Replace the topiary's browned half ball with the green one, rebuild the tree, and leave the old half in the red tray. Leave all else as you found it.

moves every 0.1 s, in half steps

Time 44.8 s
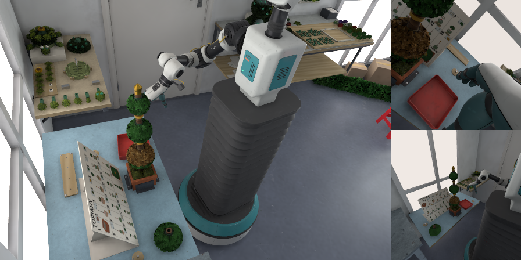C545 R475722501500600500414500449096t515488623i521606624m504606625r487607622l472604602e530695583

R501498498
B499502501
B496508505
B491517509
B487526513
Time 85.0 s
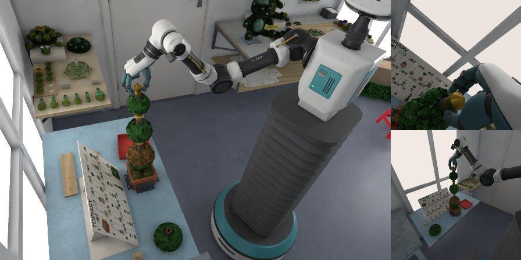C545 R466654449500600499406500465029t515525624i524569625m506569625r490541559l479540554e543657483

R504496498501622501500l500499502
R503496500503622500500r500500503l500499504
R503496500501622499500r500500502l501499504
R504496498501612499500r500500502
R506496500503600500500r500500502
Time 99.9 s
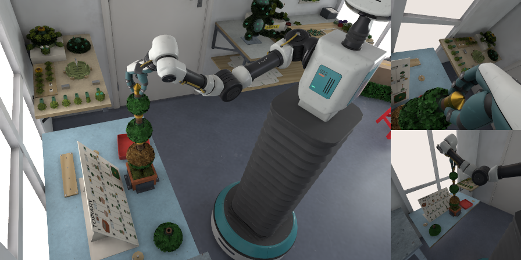C545 R466654449501600500411501545018t517531624i524564625m506563625r490540563l479539557e548651465

R504496501499378501500t500523492i498488496m499488495r500500497l501501498
R503496500499378501500t500525490i498487495m499487494l500500498
R503496500500378500500t501528489i498485495m499485494r500500497l500500498
R504496498500378500500t501529488l500500498
R504496498499378499500r500501497l500501498
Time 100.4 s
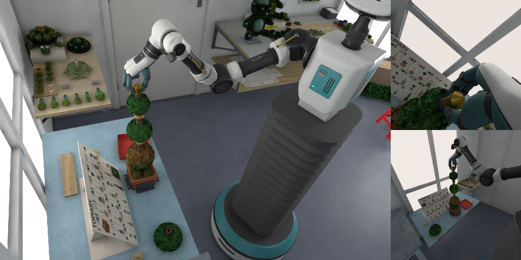C545 R466654449500600501416501445017t517531624i524563625m505562625r491540559l479540554e542656485

R503496500499384499500t500527490i497487496m500487495l500501498
R503496500499396499500t499524491i497488496m501488495l500501498
R504496498497408500500t499522492i498489497m501489496r499501498
R504496498497432500500t498519493i499490497m500490496l500501499
R506496500500466500500t498518494i499491497m500491496r499501499
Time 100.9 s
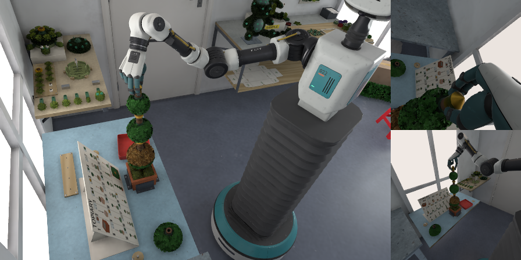C545 R465653449500600500484500401017t517531624i524564625m506563625r490542556l478541551e536640488

R506496500500490500500t498516495i499492498m500492497r500502499
Rt498515495i499493498
hold
Rt498514496i499494498m500493497
R504496501500508500500t499506499i499498499m500497499
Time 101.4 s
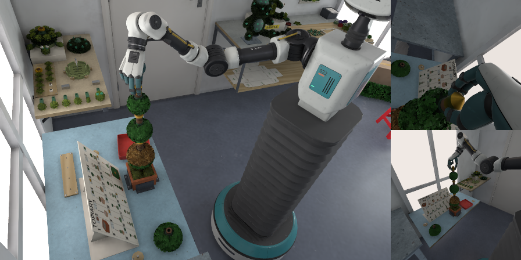C545 R466653449500600500489500401018t516530624i524563625m507563625r490543555l478542551e535639487

R506496500500516500500t500499500i500501500m500501500
R506496500501538501500t500498500i500503500m500503500
R504496501501564501500t501496500i500504500m500504500
R503498500500590500500
R504496498500608500500m500503500r500499501l500500501
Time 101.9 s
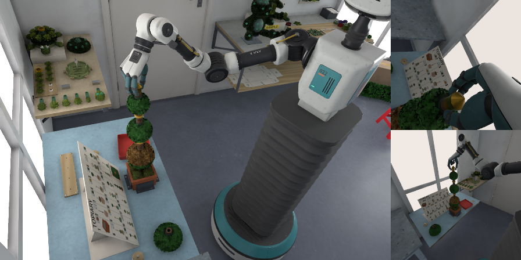C545 R466653449500600501458501409026t516526624i524567625m507567626r490543555l478542551e538650490

R506496497500618500500t499500500r500500503l501498503
R504496498499622501500t499500500r500499504l501497504
R504496498500622500500r500498507l500499504
R503496500500622500500l500499503
R503496500503622500500i500501500r500500503
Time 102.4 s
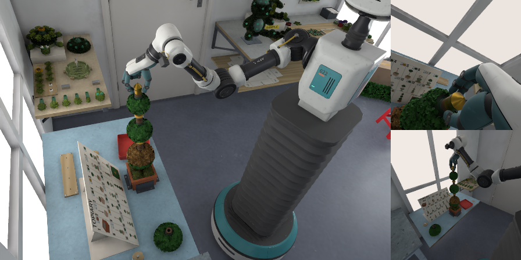C545 R466653449500600499400500498028t515525624i524568625m507569626r490541563l478540556e546657474

R503496500503622500500r500500502l500500502
R504496498503610500500r500500502l501500502
R506494500503598500500
R504496501503584500500r500499501l501500502
R504494501501554501500
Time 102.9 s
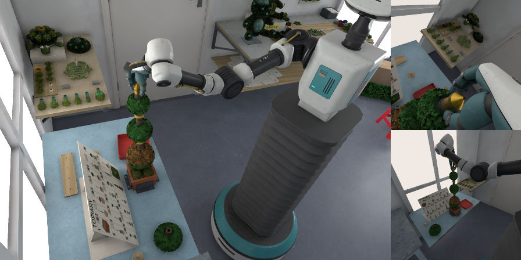C545 R466653449500600500437500577029t515525624i524569625m507569626r490541565l479539559e547642459

Rl500500501
R506496500500504500500
hold
hold
Rt500505500i500496500m500494500
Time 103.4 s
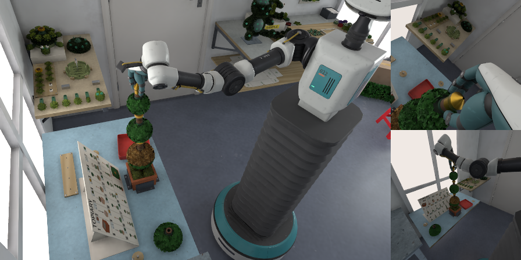C545 R466653449500600500445500583029t515525624i524569625m507569626r490540566l479539560e547638458

R503496500500496500500
R503496500500490500500t500505500i500496500m500495500
R504496501500480500500t500499500i500496500m500499499
R504496501500458500500t500509497i499497499m499494497r500500499l500500499
R503496500500432500500t501519494i499493498m499491496r500500497l500500497
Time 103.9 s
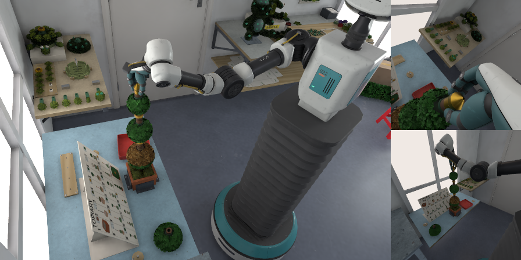C545 R466653449500600500429500570019t516529624i524564625m506563625r490540565l479539559e547643459

R504496501500408500500t501524492i499492497m499489496l501500497
R504496501500390500500i499490497m500489496r500500497
R504496501500380500500t501522492m500488496r500500497l501501498
R503496500500378500500t501523492i498489497m500488495l501500498
R503496500500378500500t501524491m500487495r500500497l500500498
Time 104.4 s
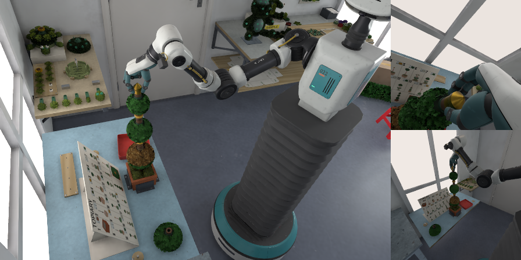C545 R466653449500600501402500482017t516531624i524564625m506563625r490540561l479539555e545657475

R504496498499378499500t501526490i498488496m500487494l500500498
R504496498499378499500t500525490i498489496r500501497l500500498
R504496498499380499500t500522492i498490497m499488495l500501498
R503496500499390499500t500521493i498491497m499489496
R503496500499402499500t500519493i499492497m500490496r499501499l500501499
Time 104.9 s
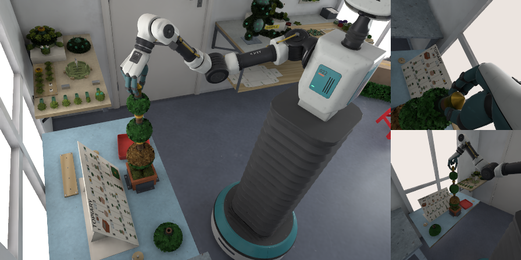C545 R465653449500600501461501408017t516531624i523564625m506563625r491541557l479540552e538649489

R503496500499422499500t500518494m500491496l500501499
R506496500497452500500t499517495i499493498r499501499
Rt499517494r500501499l500501499
Rt499514496i499495499m500493498r500501499
Rr500502499
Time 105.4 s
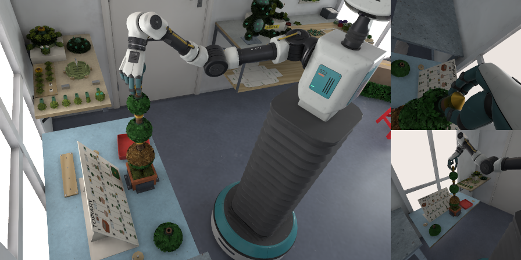C545 R466653449500600500489500401018t515530624i524564625m506563625r490542556l478542551e535639487

Rt500513496
R504496498501506499500t500506498i500497499m500497498r500500501
R504496498501514499500t500499500i500501500m500500499r500499500
R506496500500536500500t500498500i500503500m500502500r500499500
R504496501500562500500t500497500i500504500m500504500
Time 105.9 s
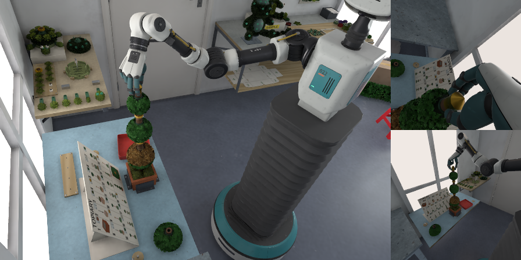C545 R466653449500600500478500403022t515528624i524565625m506564625r490542556l478542551e536642488

R504496501501588501500
R504496498501606501500i500501500
R506496497499618501500t500499500m500502500r500498503l500499501
R504496498499620501500t500499500r500498506l501498505
R504496498500622500500i500501500r500500505l500498504
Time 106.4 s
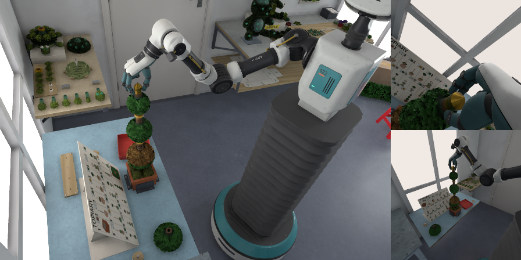C545 R466653449500600499410500456027t515526624i524568625m506568625r490540559l478541553e543657483

R503496500501624499500r500500503l501498504
R503496500503622500500r500500502l501498503
R503496500503622500500r500500502
R504496498503612500500r500500502l500500502
R504496498503600500500r500500502
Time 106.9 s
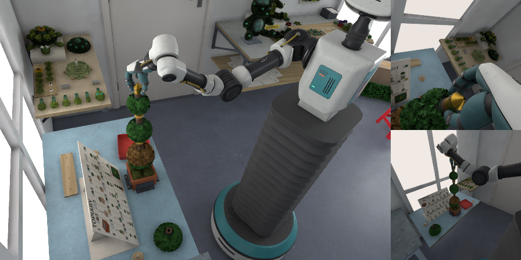C545 R465653449500600499420501561028t515525624i524569625m506569625r490540564l479538558e548649463

R504496501503588500500r500500502
R506494503501558501500r500500502l500501501
hold
R506496500
hold
hold
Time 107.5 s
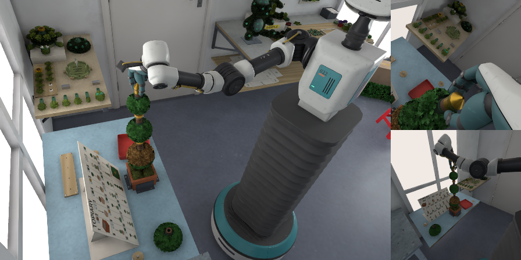C545 R466653449500600500445500583028t515525624i524569625m506569625r490540566l478539559e547638458

Rt500504500i500496500m500495500
R503496500500498500500
R503496500500490500500t500504500m500495500
R503496500500480500500t500499500m500499500
R504496501500458500500t501511497i499496499m500495498r500500499l501500499
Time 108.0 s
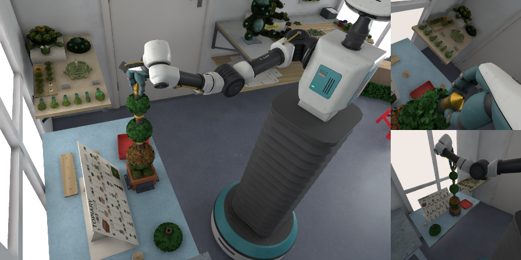C545 R466653449500600500439500580022t515528624i524565625m506564625r490540566l478539559e547640458

R504496501500432500500t502522492i498490497m500490495r500500497l501500497
R504496501500406500500t503529489i498487496m500487494
R503496500500390500500t501523491i498488496m500489495r500500497l501500497
R503494500500382500500t501522492r500500497
R503494500500378500500t501526490i498486496m499487495r500500497l500500498
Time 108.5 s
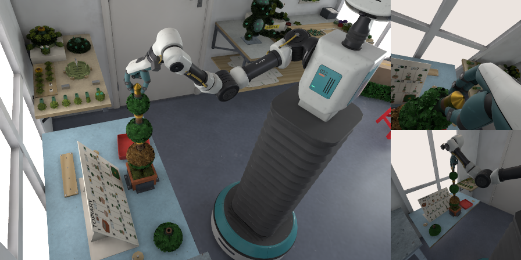C545 R466653449500600500401500514017t516531623i523564625m506563624r490540562l479539555e547655470

R503496500500376500500t502528488i498485495m499486494r500500497l500500498
R504496498500378500500t502529488r500500497l500500498
R504496498499378499500t501528488i498486495m500487494l500501498
R504496498499380499500t501526489r500501498
R503496500499392499500t501525490i498487496m500489495l500501499
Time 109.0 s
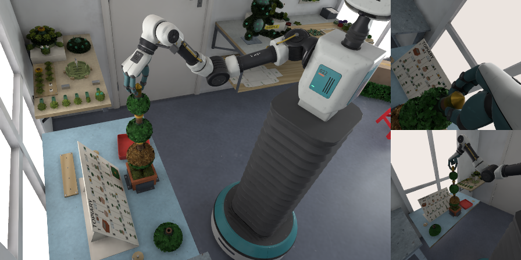C545 R466653449500600501446501416017t516531623i523564625m506562625r491541558l479540552e539652489

R504496498499404499500t500524491i498488496r499501498l500501499
R504496498499420499500t500522492i499489496m500490496r499501499
R506496500497452500500t500521492l500501499
Rt500520493i499490497m500491496r500501499
Rt499514496i499494499m500494498r500501499
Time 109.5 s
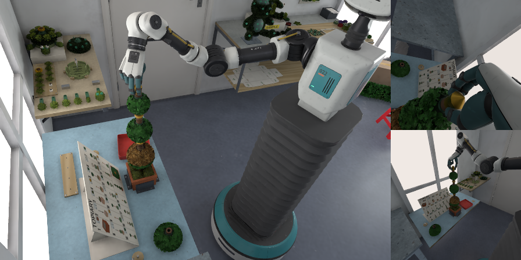C545 R466653449500600500489500401017t515531624i524563625m506562625r490542556l478542551e535639487

Rr500501499
Rt499513496m500494498
R504496498500506500500t500506498i499497499m500497499
R504496498500514500500t501500500i500501500m500500499
R504496501500536500500t501498500i500503500m500502500
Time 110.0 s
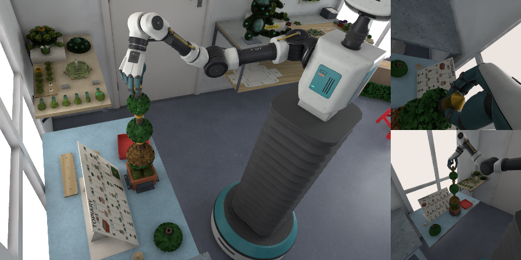C545 R466653449500600500482500402020t515529624i524564625m506564625r490543556l478542551e536640488

R504496501501560501500t501497500i500504500m500504500
R506496500501588501500
R504496498500606500500i500501500
R504496498500618500500t500499500m500501500r500500503l500499503
R504496498500620500500i500501500m500501500r500499504
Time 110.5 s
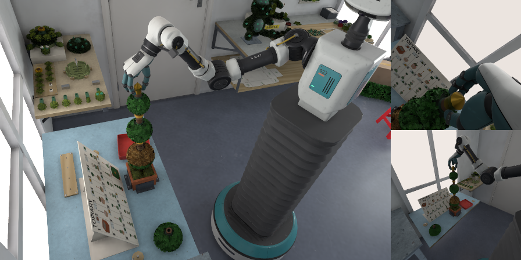C545 R466653449500600500416500447026t515526624i524567625m506567625r490542558l478541552e541655487

R504496498500622500500r500498507l501498506
R504496498500624500500t500499500m501501500
R503496500503624500500r500500503l500500503
R503496500503622500500r500500502l500500502
R503496500503612500500r500500502l500500502
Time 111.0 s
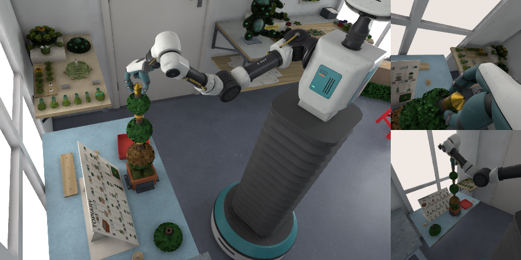C545 R466653449500600499411501546028t515525624i524569625m507568625r490541564l478540558e547653466

R503496500503598500500
R504496501503586500500r500500501
R507494501501556501500
R506494500501526501500
R506496500500506500500
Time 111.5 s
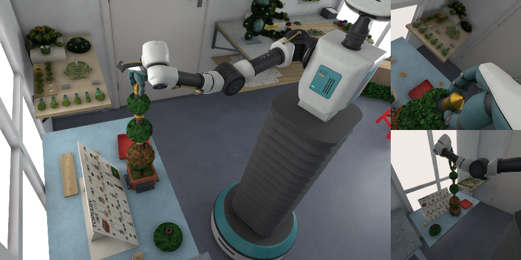C545 R466653449500600501445499584028t515525624i524569625m507568625r490541565l478539559e547638458

hold
hold
R503496500500498500500t500503500i500496500m500495500
R503496500500496500500
R503496500500490500500i500496500m500495500
R504496501500480500500t500503500i500496500
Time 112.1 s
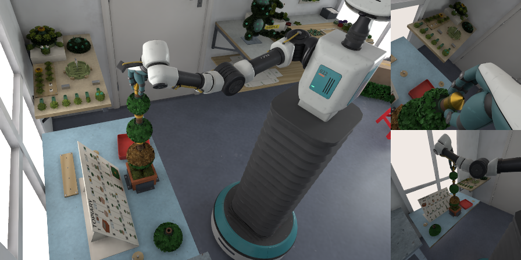C545 R466653449500600500443500582022t515527624i524565625m507564625r490541565l478539559e547639458

R504496501500458500500t500504499i499498499m500498499
R503496500500432500500t501516496i499493498m499493497r500500498l501500498
R503496500500406500500t502526491i498488496m499488495r500500497
R504496501499390501500t502527490i498487496m499487495l501500497
R504496501499382501500t502527490i498485495m500486494r500500497
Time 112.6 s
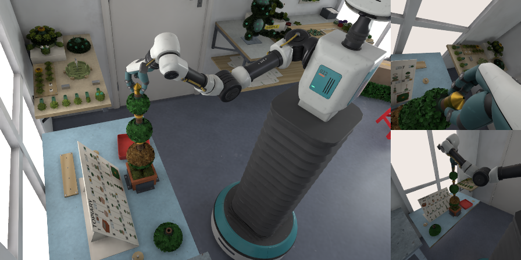C545 R466653449500600500409500542018t516530624i524563625m506562625r490541563l479539557e547653467

R504496501500380500500t501523492i498487496m500488495r500500497l500500498
R504496498500378500500t501525491i498486496m500487495l500500498
R504496498500378500500t501526490r500500497l500501498
R504496498500378500500t502525491i498488496m499488495l500501498
R503496500499380499500t502522492i498490496m499489495r500501497l500501498
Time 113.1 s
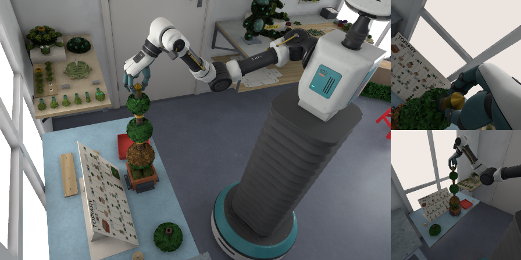C545 R466653449500600501417500444017t515530624i524562625m507562625r490540559l479540554e541655486

R503496500499390499500t502519494i498491497m499490496l500501498
R503496500499404499500t501517495i498492498m500492497l500501498
R504496498499420499500t501516495r500501499
R506496500499452499500
Rt501514496i498493498m500493497r499501499
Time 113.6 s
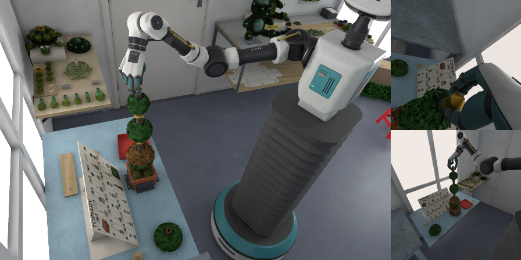C545 R465653449500600500487500401018t515529624i524563626m506562625r490542556l478542551e535639487

Rt500509497i499495498m500495498r499501499
hold
Rt500510497
Ri499496499
R504496498500504500500t500505499i500498499m500498499
R504496498500514500500t500499500i500501500m500501500
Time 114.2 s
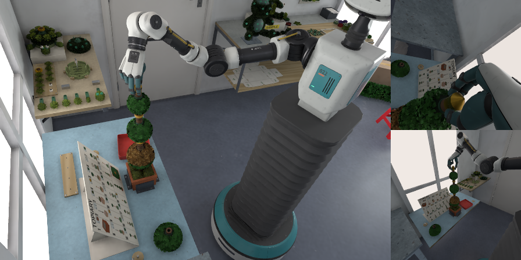C545 R466653449500600500487500401019t515528624i524563625m506563625r490543556l478542551e535639487

R504496501500536500500t500497500i500503500m500503500
R504496501501562501500t500496500i500504500m500504500
R506496500501584501500
R506496500500596500500t500499500i500503500m500503500r500499504l500499503
R504496498499602501500m500502500
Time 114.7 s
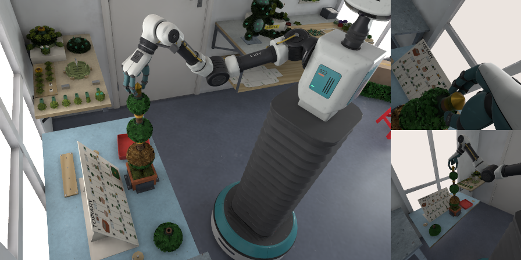C545 R466653449500600500431501428028t515524624i524568625m506568625r490542558l478541553e539652489

R504496498499606501500r501497504l501498506
R504496498500606500500r500499505
R504498498501606499500l500500503
R503496500501606499500r500501503l500500502
R503498500503606500500r500500502
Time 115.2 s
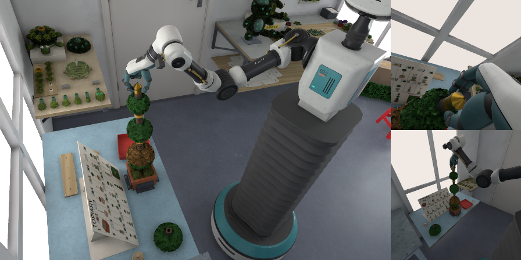C545 R466653449500600499401501510029t515524624i524568625m506568625r490541564l478540558e546656473

R503496500503606500500r500500502
R504496498503606500500l501500501
R504494498501578501500r500500501
R506496500501538501500
hold
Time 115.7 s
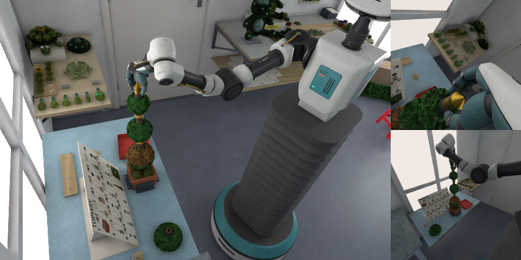C545 R466653449500600500425500566029t515524624i524568625m506568625r490540566l479539559e548646461

R503496503
hold
hold
Rt500504500i500496500m500495500
R504496498500498500500
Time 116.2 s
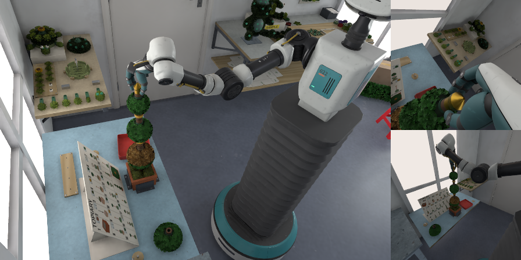C545 R466653449500600500425500566025t515526624i524566625m506566625r490540566l479539559e548646461

R506496500500490500500i500496500m500495500
R504496501500480500500t500503500i500496500m500495500
R504496501500456500500t500498501i500496501m500500499
R503496500500434500500t500499500i499500500m500499499
R503496500500412500500t500509498i499497499m500496498r500500499l500500499
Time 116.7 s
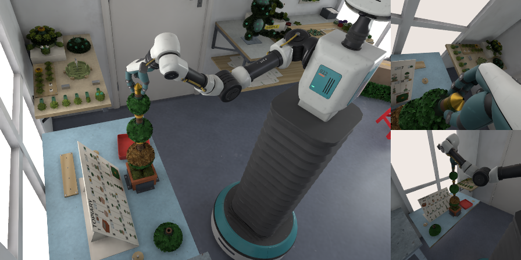C545 R466653449500600500407500537022t515526624i524564626m506563625r490540566l479539559e548651465

R504496501500400500500t501518495i499492497m500491497r500500497l500500497
R504496501500394500500i499492497
R506494500500394500500t501517495i499491497m500491497r500500497l501500497
R504494498500394500500t501519494i498490497m499490496r500500497
R504494498497392500500t501522492i498489496l501501498
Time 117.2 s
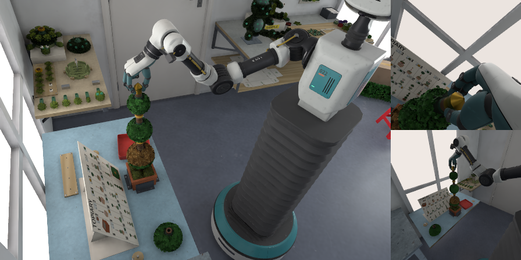C545 R466653449500600501413501450017t516529624i524562625m506561625r490540561l479540555e543656482

R504494498499392499500r500500497l500500498
R503494500499394499500t500521493m500490496l500500498
R503494500499400499500r500501497l500500498
R504494501497404500500
R506494500496432502500
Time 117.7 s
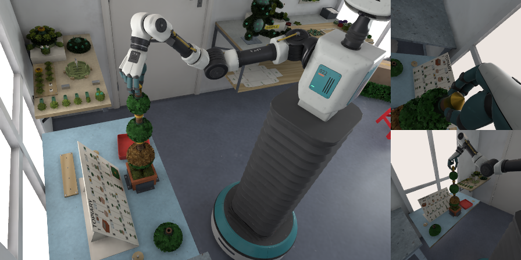C545 R465653449500600501474501403017t516530624i524562625m505561625r490541558l479540552e536643488

R506492500493466502500r500501498l500501499
R506488503493492502500t500520493
R506486503494500500500t499514496i499493498m500493497r499501499l500501499
Rr499501499l500501499
R506490500497500500500
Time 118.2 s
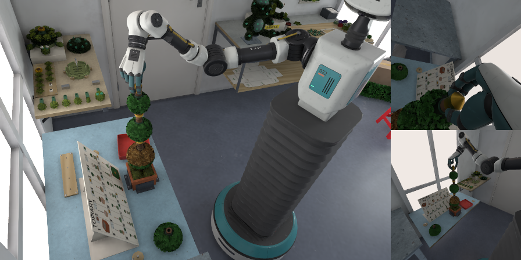C545 R466652449500600496489496401018t515529624i524563625m505562625r490542556l478542551e535640489

Rt501516495i499492497m500491496
R503494500t501518494i498491497m500490495r500501500
Rt502521493i498490497m500489495
hold
hold
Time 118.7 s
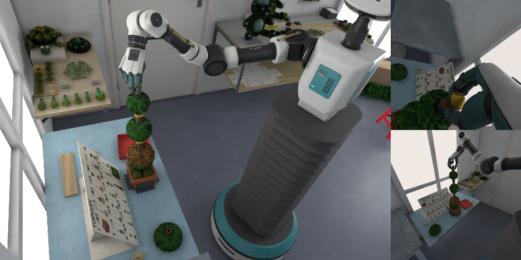C545 R465652449500600496489496401017t515530624i523562625m506562625r490543556l478542551e535639489

R506488500
R506482500
R506480500
R506480500
R504482501
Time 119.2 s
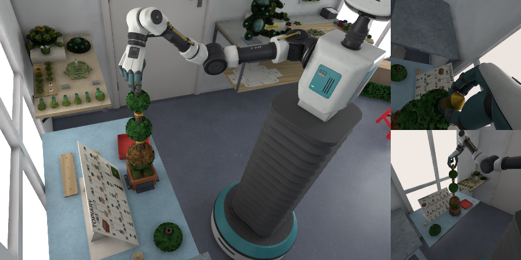C545 R465649449500600495489495401017t515530624i523562625m506562625r490543556l478542551e535638489

R504482501
R506484500
R507484498500502500500
R508482497
R511480494500504500500
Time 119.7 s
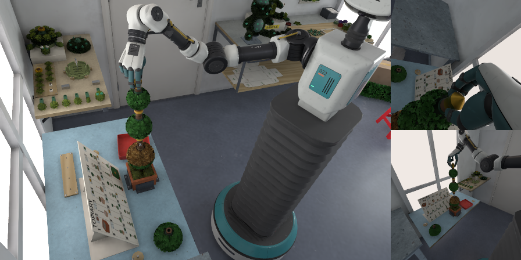C545 R466646449500600495488496401017t515530624i523562625m506562625r490543556l478542551e535636488

R515482487500506500500
R519490479500508500500
R524498471500510500500
R530508462500514500500t501521493m500488494
R535518451500514500500
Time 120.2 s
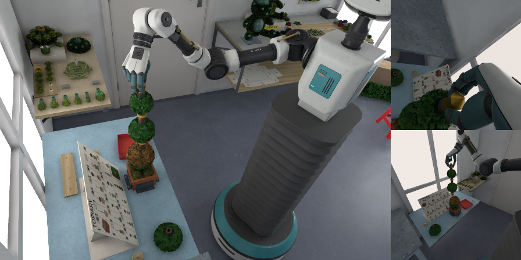C545 R470647442500600496479496402017t515530624i523562625m506561625r490543556l478542551e536642486

R540528442500516500500
R541540435500516500500
R541550432500516500500
R538558432500514500500
R534564434500514500500
